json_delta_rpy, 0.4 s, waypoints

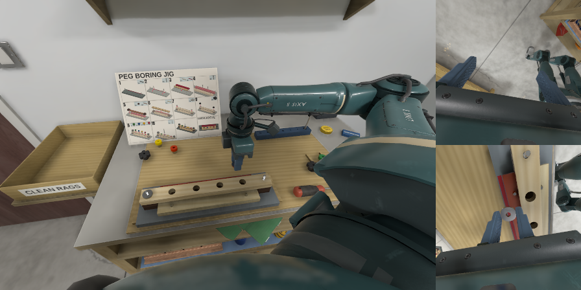R 345 -298 118, 0 0 -100, -89 45 0, 27. L 271 514 289, 0 0 -100, 0 -100 0, 110. Base. Head -36 42. Camera 97 -49 500, 60 -44 -67, -59 -81 0

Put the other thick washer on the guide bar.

{"right": {"position": {"x": -69.9, "y": -44.7, "z": 6.0}, "rotation": {"roll": -0.1, "pitch": 0.3, "yaw": -0.1}, "grip": 0.00}, "left": {"position": {"x": -0.1, "y": 0.1, "z": 0.0}}, "base": {"forward": -0.2, "left": -0.1, "turn_left": 0.0}}
